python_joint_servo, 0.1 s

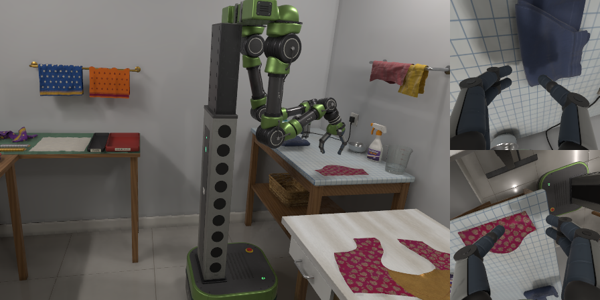R joints -17 -8 126 -17 -84 -155, 434 -143 994, -5 1 -100, -98 21 5, 68, tips 0 -43 145, 12 42 146, -12 42 147. L joints 5 9 94 -50 -87 -109, 533 377 940, 2 21 -98, 16 96 21, 43, tips 0 31 145, 12 -29 147, -12 -30 147. Torso joints 730. Base. Camera -485 -1635 1478, 23 93 -30, 97 -22 6
right.servo_j([-0.299, -0.138, 2.191, -0.302, -1.469, -2.697])
right.gripper.move(0.068)
right.move_thumb(0.000, -0.043, 0.145)
right.move_index(0.012, 0.042, 0.146)
right.move_middle(-0.012, 0.042, 0.147)
left.servo_j([0.094, 0.153, 1.636, -0.876, -1.514, -1.908])
left.gripper.move(0.043)
left.move_thumb(0.000, 0.031, 0.145)
left.move_index(0.012, -0.029, 0.147)
left.move_middle(-0.012, -0.030, 0.147)
torso.move(0.730)
base.move(0.000, 0.000, 0.000)

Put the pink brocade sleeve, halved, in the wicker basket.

right.servo_j([-0.281, -0.100, 2.132, -0.270, -1.435, -2.725])
right.gripper.move(0.062)
right.move_thumb(0.000, -0.040, 0.145)
right.move_index(0.012, 0.040, 0.147)
right.move_middle(-0.012, 0.040, 0.147)
left.servo_j([0.027, 0.123, 1.703, -0.825, -1.498, -1.997])
left.gripper.move(0.045)
left.move_index(0.012, -0.030, 0.147)
